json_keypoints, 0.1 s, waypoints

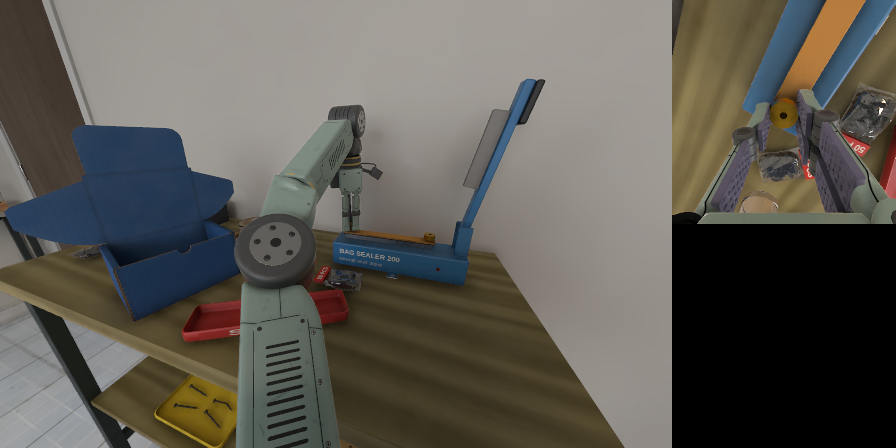R 819 69 1182, 8 -3 -100, -95 -29 -7, 24. Base. Camera 247 15 1386, 93 15 -34, 16 -99 0
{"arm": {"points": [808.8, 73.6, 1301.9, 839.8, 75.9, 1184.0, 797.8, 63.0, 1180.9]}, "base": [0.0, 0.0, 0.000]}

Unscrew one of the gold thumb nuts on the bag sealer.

{"arm": {"points": [810.9, 74.5, 1303.7, 827.6, 86.5, 1184.1, 815.5, 52.8, 1184.4]}, "base": [0.4, 0.0, 0.000]}
